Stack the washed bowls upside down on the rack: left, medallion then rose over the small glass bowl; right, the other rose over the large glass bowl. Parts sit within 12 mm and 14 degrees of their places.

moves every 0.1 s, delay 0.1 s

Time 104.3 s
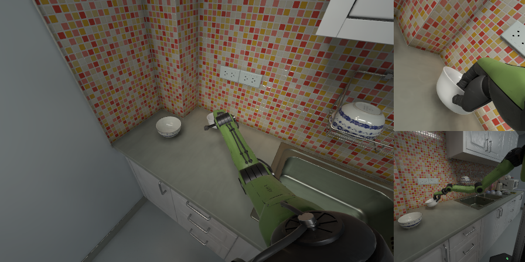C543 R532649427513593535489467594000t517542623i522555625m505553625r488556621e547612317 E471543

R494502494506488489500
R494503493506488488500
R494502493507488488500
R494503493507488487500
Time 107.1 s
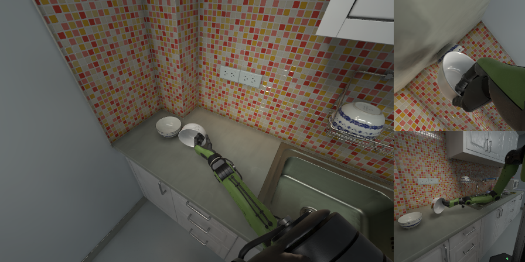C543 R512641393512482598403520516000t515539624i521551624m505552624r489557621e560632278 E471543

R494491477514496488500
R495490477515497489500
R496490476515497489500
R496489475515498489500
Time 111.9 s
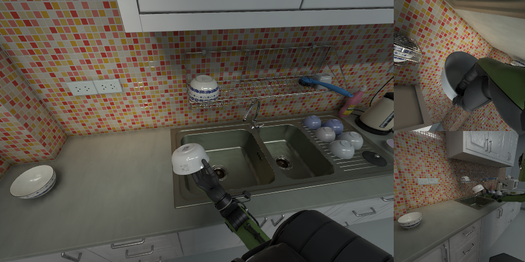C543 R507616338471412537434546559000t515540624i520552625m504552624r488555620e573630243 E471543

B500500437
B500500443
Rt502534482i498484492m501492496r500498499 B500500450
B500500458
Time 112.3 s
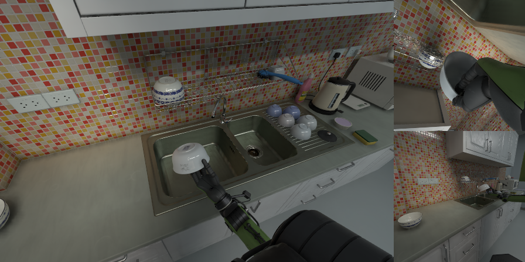C543 R507616338471412537434546559000t515539624i522551624m503552625r488556620e573630243 E471543

B500500467
B500500476
B500500485
B500500493
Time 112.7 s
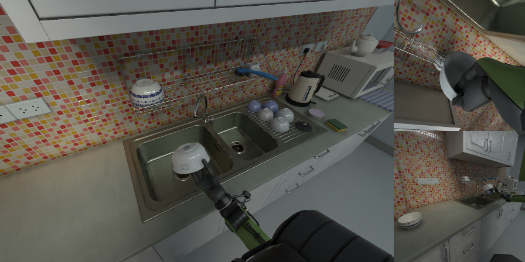C543 R507616338471412537434546559000t516539624i523552625m503552625r488556620e573630243 E471543

hold
hold
hold
R503505498502500501500
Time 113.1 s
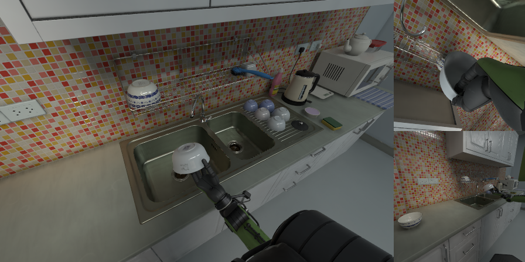C543 R507616338471412537434546559000t516539624i523552625m503552625r488556620e573630243 E471543

R506513496503500502500
R511522492505501504500t501534482m502491495
R516529488506501505500
R520533482506500505500
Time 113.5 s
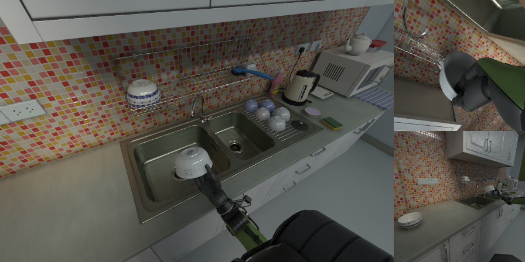C543 R511623335475409533432541561000t516539624i523552625m504552625r488556620e571630242 E471543

R522533477507500505500
R524533472507501506500
R524532470507501506500
R523530470507502506500
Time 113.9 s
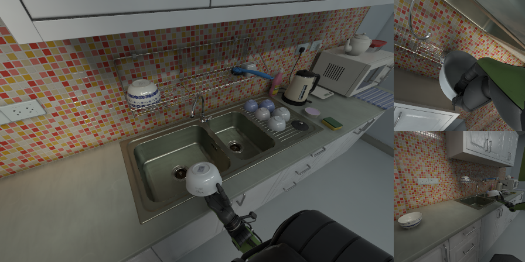C543 R521638324482405525430530565000t516539624i523552625m504552625r488556620e568631242 E471543

R521528472507502506500
R515525480506502505500
R508522489505503505500
R501517500504503504500
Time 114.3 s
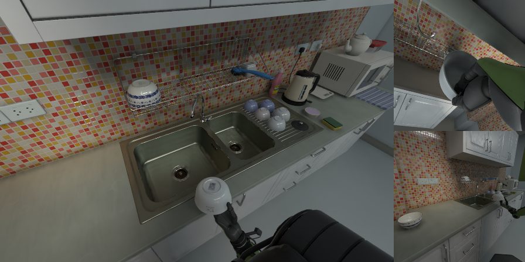C543 R529649314489402517430520569000t516539624i523552625m504552625r488556620e563634244 E471543

R496514507502503503500
R496513507
R498512503500502501500
R499511500500503500500
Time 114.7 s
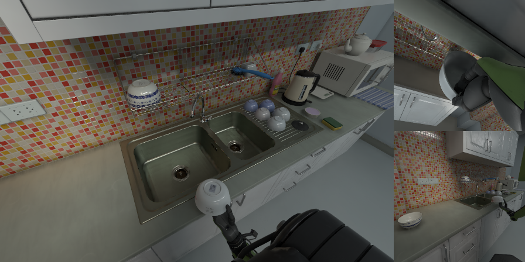C543 R529656316493401515432516572000t516539624i523552625m504552625r488556620e555637252 E471543

R499510499500503500500
R499510500499503499500
R499509500498502499500t500534482m500490494
R499509500497502498500
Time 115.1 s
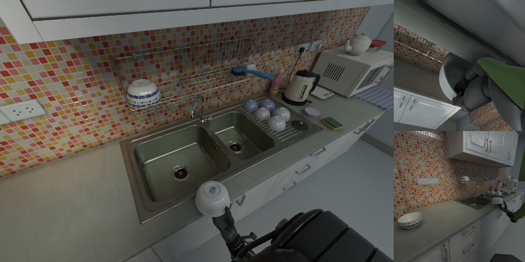C543 R529661316492402517435518574000t516539624i523552625m504552625r488556620e551638258 E471543

R499508500497502497500
R499507500496502497500
R500507499496501497500
R500507499496501496500
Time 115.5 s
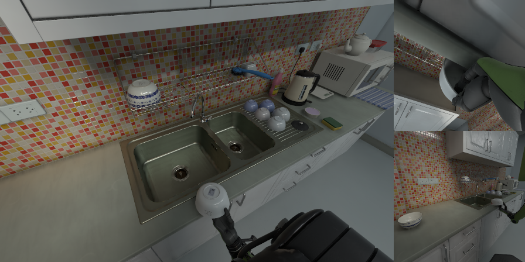C543 R528664316488403522438525575000t516539624i523552625m503552624r488556620e550638258 E471543

R500507500495502496500
R499508501495501496500
R499509501495501497500
R499510501495502497500i497482491m502491496r500498500
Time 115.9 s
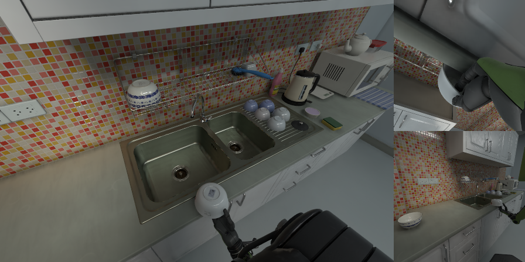C543 R528667316483406529441533574000t516540624i523552625m503552624r488556620e551638256 E471543

R499510501496502497500
R499506501497501498500
Rt501531483i500479489m501489494r501495498
hold
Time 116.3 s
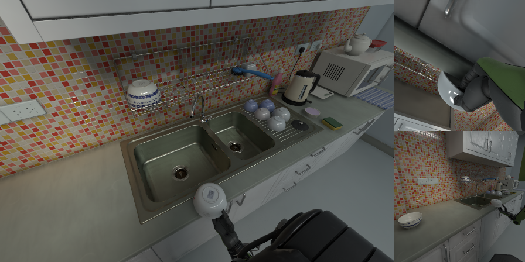C543 R528671317480408534444539573000t514541623i518553625m504553625r487557621e551638256 E471543

hold
R500500500500500500500t500516493i500489495m502494497r500498499
Rt499500500i499500500m501500500r500501500
R501500498498500499500t500499500i499501500m500502500r500502500
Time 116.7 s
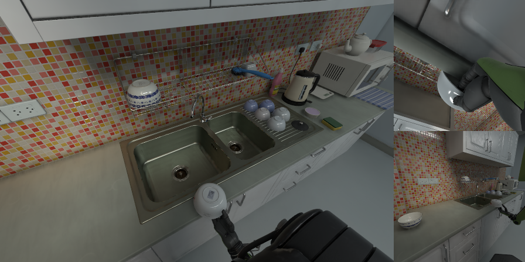C543 R528671317480408534444539573000t515541623i520554625m503553625r488557621e551638256 E471543

R502502496497500497500t499498500i499503500m500503500r500503500
R503506494495500496500t500497500i499503500m500504500r500504500
R503509495494501496500t500492500i499507500m500509500r500506500
R503511495493501495500i501508500m500508500r500507500
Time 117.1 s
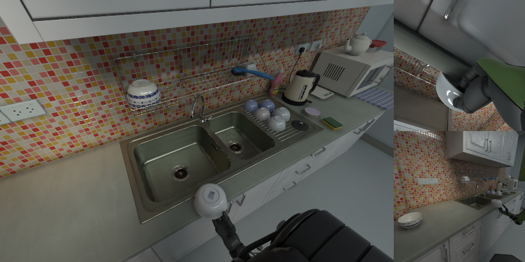C543 R529672315477411539446545571005t514537624i519558626m503557625r488561621e553637252 E471543

R502511497493501494500i502506500m501505500r500504500
R502511496492501494500i502502500r500499500
R503511495491501494500t501499501i501499500
R505509491492500494500
